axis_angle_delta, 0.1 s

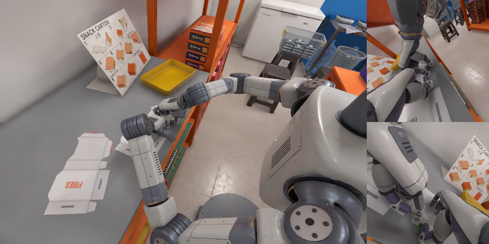R 544 -84 0, 7 1 -100, 100 7 7, 29, tips 15 17 106, 16 78 108, 6 44 75, -10 40 66, -21 39 60. L 524 5 -1, 2 -12 -99, -16 98 -13, 0, tips 33 -78 95, 29 -111 121, 6 -41 64, -10 -37 59, -22 -37 54. Base. Camera 281 397 579, 24 -65 -72, -88 -45 11

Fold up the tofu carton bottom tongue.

right position: 0.1 0.0 0.0; rotation: -0.31 0.95 -0.08 0.1; gripper: 2.9; thumb: 0.0 0.0 0.0; index: 0.0 0.0 0.0; middle: 0.0 0.0 0.0; ring: 0.0 0.0 -0.1; little: -0.1 0.0 -0.1
left position: 0.0 0.1 -0.9; rotation: 0.99 0.15 -0.01 2.2; thumb: 0.0 0.0 0.0; index: 0.0 1.0 0.3; middle: 0.0 0.0 0.0; ring: 0.0 0.0 0.0; little: 0.0 0.0 0.0
base: 0.0 0.0 0.0
